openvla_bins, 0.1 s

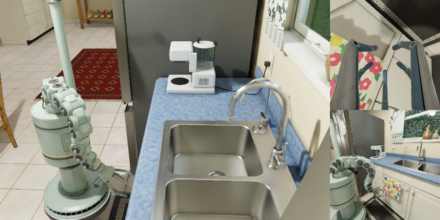R -208 447 1679, 69 63 34, 26 -66 70, 77, tips 0 -45 191, 43 -14 191, 26 36 191, -26 36 191, -43 -14 191. Camera 1707, -2 -87 -49

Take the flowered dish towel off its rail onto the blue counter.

131 136 128 127 130 118 109 128 128 128 128 128 128 128 128 128 128 128 128 128 128 128
